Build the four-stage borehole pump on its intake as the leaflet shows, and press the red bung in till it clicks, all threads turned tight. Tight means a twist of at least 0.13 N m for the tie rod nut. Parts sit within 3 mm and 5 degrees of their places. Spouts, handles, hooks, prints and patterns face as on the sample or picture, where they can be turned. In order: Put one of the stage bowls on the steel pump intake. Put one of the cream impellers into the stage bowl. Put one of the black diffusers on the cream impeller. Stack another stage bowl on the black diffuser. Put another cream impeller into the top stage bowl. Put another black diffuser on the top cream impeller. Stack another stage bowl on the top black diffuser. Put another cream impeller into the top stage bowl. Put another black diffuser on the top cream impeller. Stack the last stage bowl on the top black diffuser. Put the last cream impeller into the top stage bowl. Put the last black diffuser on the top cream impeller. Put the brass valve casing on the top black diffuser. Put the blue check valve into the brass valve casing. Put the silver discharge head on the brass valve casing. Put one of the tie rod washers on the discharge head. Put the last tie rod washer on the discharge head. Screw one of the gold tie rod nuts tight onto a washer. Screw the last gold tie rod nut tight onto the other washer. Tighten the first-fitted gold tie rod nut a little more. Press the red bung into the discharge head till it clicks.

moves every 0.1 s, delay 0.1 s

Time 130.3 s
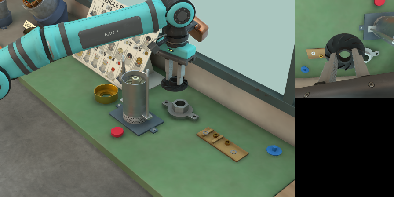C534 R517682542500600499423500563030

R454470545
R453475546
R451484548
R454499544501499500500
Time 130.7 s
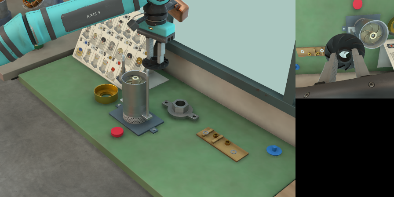C534 R502673557500600499423500563030

R462520537
R473539526
R485553515
R493552506
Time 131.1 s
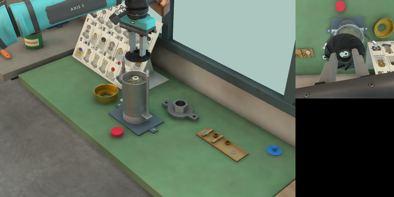C534 R489677570500600500422500563030

R497543501
R498528500
R498514500
R499505500
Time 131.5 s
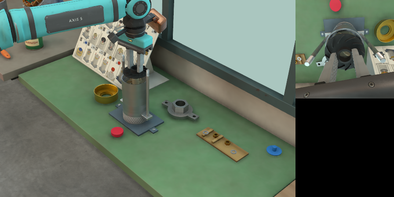C534 R487693572500600500422500563030

hold
hold
hold
R498503499
R498507499
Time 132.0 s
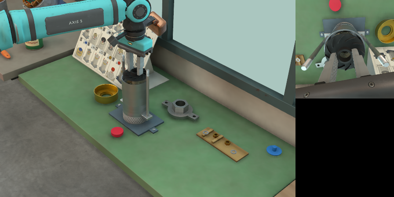C534 R488695572500600500422500563030

R498509499
R498509500
R498509500
R498509500
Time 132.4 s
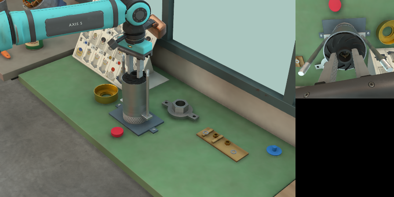C534 R487697571500600500422500563030

R499508500
R499506500
hold
hold
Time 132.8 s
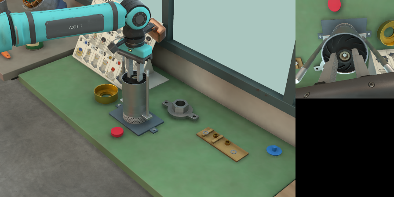C534 R487701571500600500422500563030

hold
R499499500500500500510
R499499500500500500509
hold
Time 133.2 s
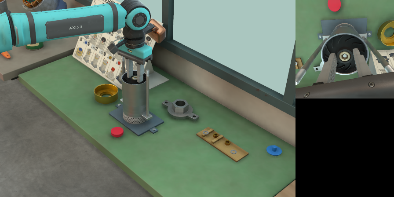C534 R487701571500600500422500563040

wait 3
R498489500
R497479500
R488472499
R477473497
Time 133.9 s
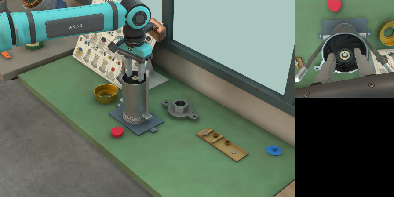C534 R487700571500600500422500563039

R460482495
R446492495
R438502496
R436510499500500500540
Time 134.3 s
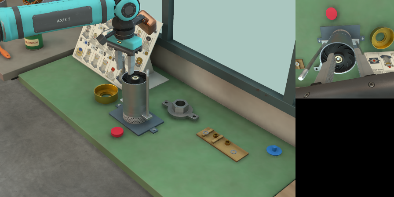C534 R477693570500600500422500563039

R437518504500498500540
R441524512500494500540
R452531522500489500540
R465536533500485500523
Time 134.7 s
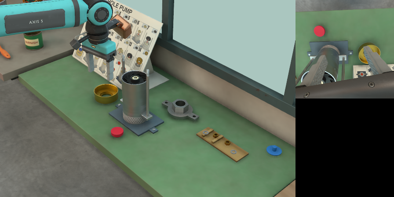C534 R456698571500600500421500561083

R483539542500482500500
R498539547500482500500
R511538549500481501500
R518536549501481500500
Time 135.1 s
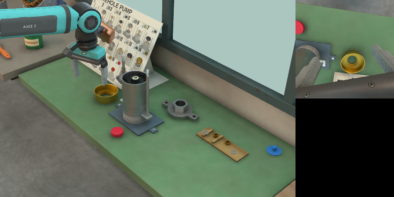C534 R448710583500600499411501545106

R522536546501482500500
R522535541501483500500
R518531530500486500500
R512525520500490500500
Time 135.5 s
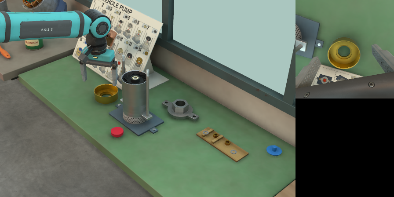C534 R455723599500600500403500525106

R505514510500494500500
R502506504
hold
hold
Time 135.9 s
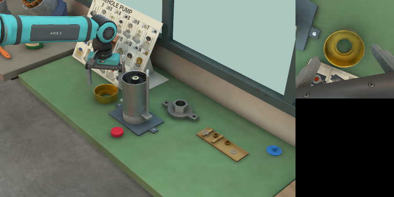C534 R458730604500600499401500516106

hold
hold
hold
R500499498
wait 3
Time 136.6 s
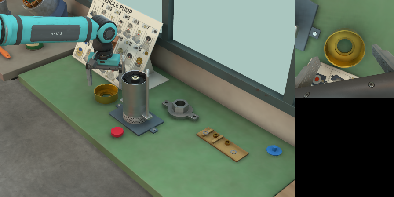C534 R458730604500600500401500516106

hold
R499505500
R499511500
R499516500
R499517499
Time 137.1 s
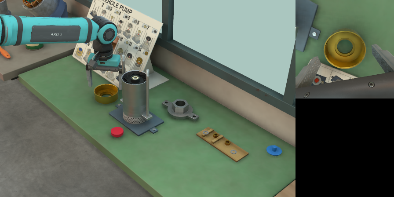C534 R458731604500600500401500516106

R499516499
R500514500
R500509500
hold
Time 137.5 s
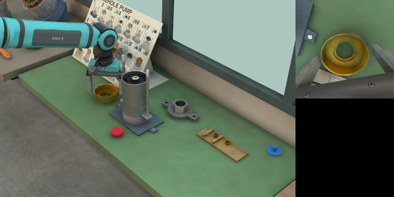C534 R458736604500600500401500516106

hold
R499499499501500500476
hold
hold
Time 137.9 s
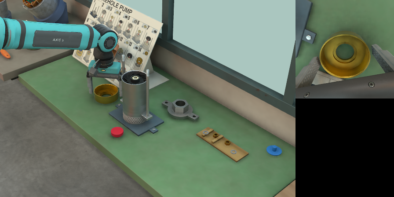C534 R458738604500600500401500516105

hold
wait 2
R499487500
R499474499
R499455498
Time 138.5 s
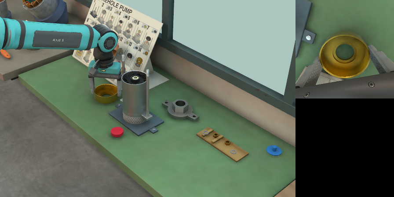C534 R458738604500600500401500516091

R499440497
R499432495
R499429493
R498430490
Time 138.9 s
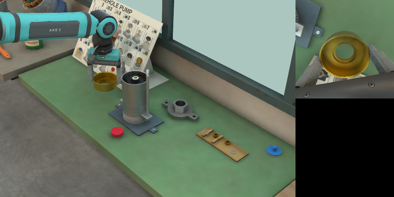C534 R458722603500600500401500516091

R498430487
R497431483
R498432478
R499435472
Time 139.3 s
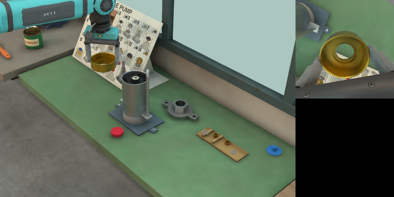C534 R458699600500600500401500516091

R502438467
R508445461
R516453456
R530467455
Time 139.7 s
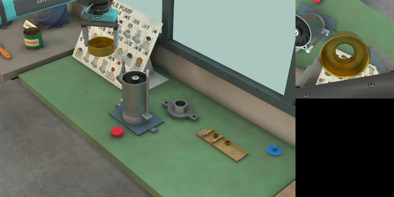C534 R459679590500600501401500516091

R543482458
R554498466
R558510475
R551518483
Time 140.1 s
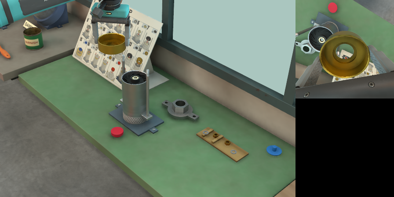C534 R471671576500600501401499516091

R541524489
R524533494
R511541497
R502540499
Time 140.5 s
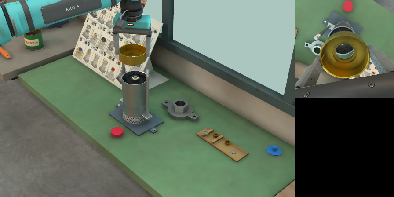C534 R487679571499600500401499516091

R499532500
R499519500
hold
hold
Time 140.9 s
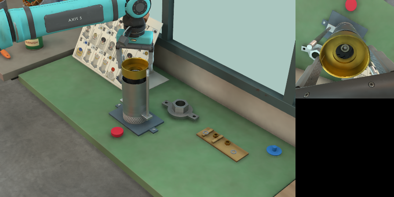C534 R488691571500600500401500516091

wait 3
R498497501
hold
hold
R498497501
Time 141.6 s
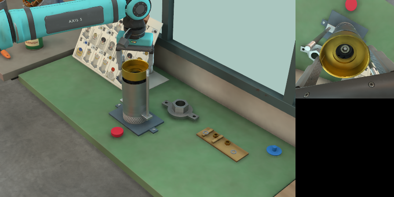C534 R488692571500600500401500516091

hold
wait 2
R498503500
R498507500
R499509500
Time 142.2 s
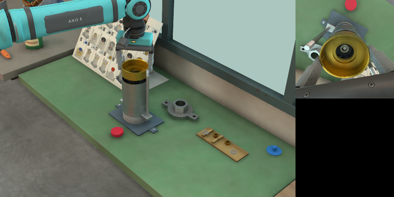C534 R487692571500600500401500516091

R499508500
hold
hold
hold
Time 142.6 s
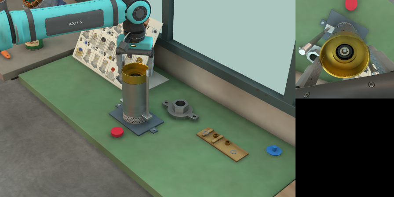C534 R487696571500600500401500516091

R498499501500500500510
R498499501500500500508
hold
R499499500
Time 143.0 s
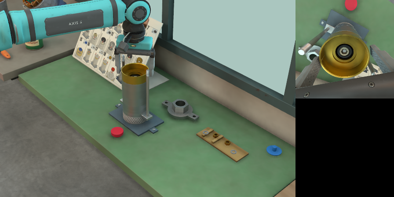C534 R487696571500600500401500516099

hold
hold
R499499500
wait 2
R499487500
R499474500500501499500
R500460499502506499500
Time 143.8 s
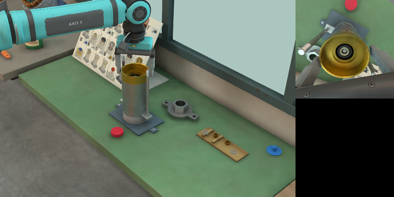C534 R487695571500600500401500516099

R503453497504512499500
R511453490506518498500
R519459483507521497511
R528472476508523497500
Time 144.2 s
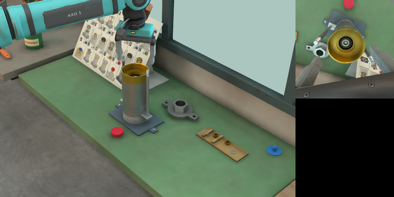C534 R489682571501600504404500526099

R534484471507523496500
R539496469507523496500
R541504470507523495500
R542510471507523495500
